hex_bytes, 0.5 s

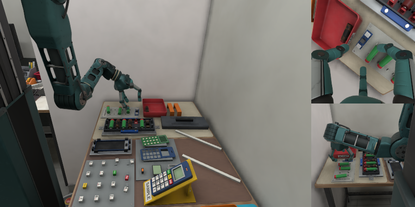R -108 450 860, 34 94 6, -93 35 -14, 75, tips 0 -46 152, 40 23 153, -40 23 153. Base. Camera 496, 3 46 89, 100 -5 0

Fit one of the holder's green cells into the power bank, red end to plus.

80082984D7FA8087FA7D4800800800800800800800800800800800800
